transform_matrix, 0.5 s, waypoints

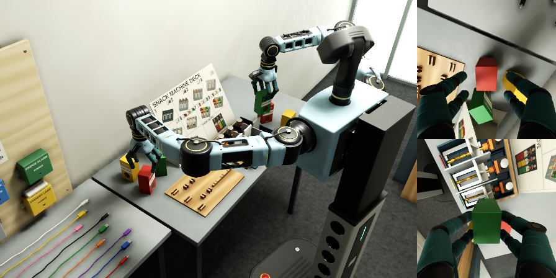R 456 -114 1024, 1 -1 -100, 99 -11 1, 39, tips 18 -27 131, 19 28 131, -19 28 131, -19 -27 131. L 512 476 933, 0 0 -100, 85 53 0, 64, tips 19 40 131, 19 -40 131, -19 -40 131, -19 40 131. Base. Camera -464 1039 1948, 58 -52 -63, -67 -75 1
right matrix: 0.114 0.993 0.011 0.456 0.994 -0.113 -0.006 -0.114 -0.005 0.011 -1.000 1.024; gripper: 0.039; thumb: 0.018 -0.027 0.131; index: 0.019 0.028 0.131; middle: -0.019 0.028 0.131; ring: -0.019 -0.027 0.131
left matrix: -0.532 0.847 0.001 0.512 0.847 0.532 -0.001 0.476 -0.001 0.000 -1.000 0.933; gripper: 0.064; thumb: 0.019 0.040 0.131; index: 0.019 -0.040 0.131; middle: -0.019 -0.040 0.131; ring: -0.019 0.040 0.131
base: 0.000 0.000 0.000

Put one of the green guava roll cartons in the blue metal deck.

right matrix: -0.206 0.979 -0.001 0.418 0.979 0.206 -0.005 -0.092 -0.004 -0.001 -1.000 0.986; gripper: 0.025; thumb: 0.018 -0.019 0.129; index: 0.019 0.015 0.127; middle: -0.019 0.014 0.127; ring: -0.019 -0.014 0.128
left matrix: -0.532 0.847 0.002 0.512 0.847 0.532 0.000 0.476 -0.001 0.001 -1.000 0.933; middle: -0.019 -0.041 0.131
